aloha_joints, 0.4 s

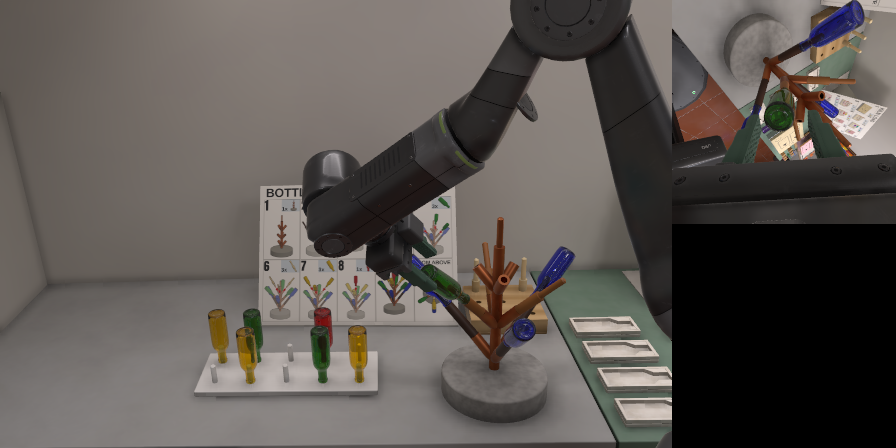R joints -19 36 91 -35 83 7, 503 -39 282, -19 -67 -72, 49 -70 52, 50. Torso joints 491. Base. Camera -10 685 712, 64 -67 -37, -73 -68 -5
[-0.329, 0.629, 1.582, -0.609, 1.456, 0.119, 0.45, 0.491, 0.000, 0.000, 0.000]

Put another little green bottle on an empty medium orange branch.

[-0.297, 0.678, 1.395, -0.528, 1.478, 0.091, 0.45, 0.491, 0.000, 0.000, 0.000]
